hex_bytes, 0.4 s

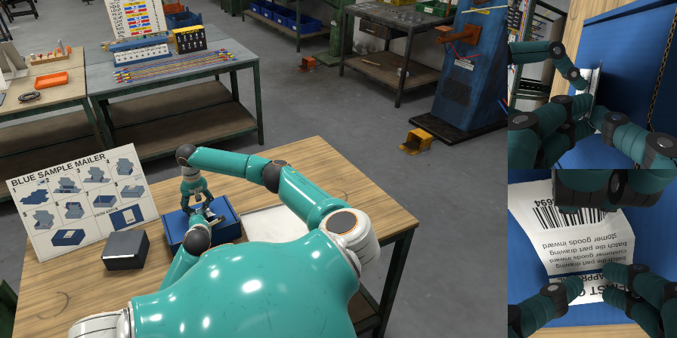R -252 824 890, -2 100 1, -92 -1 -39, 15, tips 0 -16 143, 12 16 145, -12 16 145. L -225 803 819, -11 49 86, 38 82 -42, 0, tips 0 6 145, 12 -6 146, -12 -3 146. Base. Camera 1739, -4 59 80, 100 7 0

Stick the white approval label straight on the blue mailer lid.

802805804800800800D288007C481480082E81680082B80A800800800800800800FFF8008118068008008008007E7802800800800
